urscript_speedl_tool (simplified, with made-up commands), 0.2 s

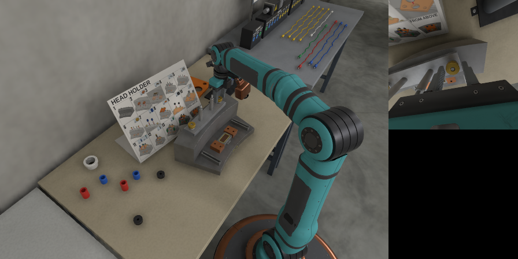R 118 788 966, 0 100 0, 67 0 75, 42. Base. Camera 949, 0 72 70, 100 -1 0

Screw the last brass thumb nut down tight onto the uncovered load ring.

speedl(in_tool([0.001, -0.002, 0.001, 0.00, -0.05, 0.01]), a=5)
rq_move(158)
set_base([0.000, 0.000, 0.00])
